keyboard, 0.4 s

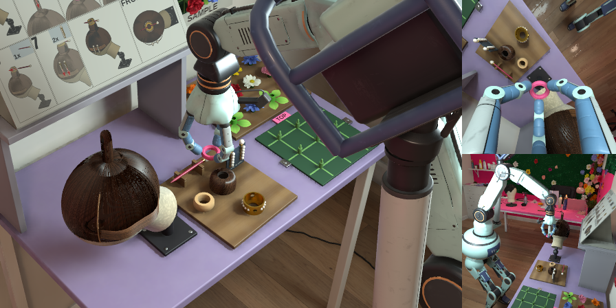R 5 914 1009, 0 100 1, -45 0 -89, 31, tips 0 -23 146, 21 12 146, -21 12 146. Base. Camera 1158, 3 68 74, 100 -5 0

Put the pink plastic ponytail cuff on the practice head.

> a45 r81 s20 x15
